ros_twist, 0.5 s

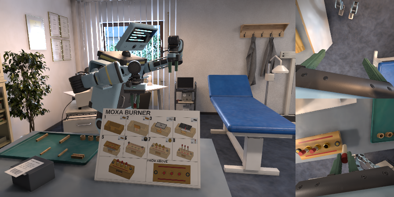R 407 -443 222, -1 0 -100, -92 -39 1, 17. L 428 60 373, 0 0 -100, 0 100 0, 110. Base. Camera 1009 -1420 512, -46 86 -21, 88 47 -1

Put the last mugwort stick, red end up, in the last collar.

right_twist: {linear: {x: 0.157, y: 0.050, z: -0.013}, angular: {x: 0.00, y: 0.00, z: 0.00}}
right_gripper: {position: 0.011}
left_twist: {linear: {x: 0.000, y: 0.000, z: 0.000}, angular: {x: 0.00, y: 0.00, z: 0.00}}
left_gripper: {position: 0.110}
cmd_vel: {linear: {x: 0.000, y: 0.000}, angular: {z: 0.000}}
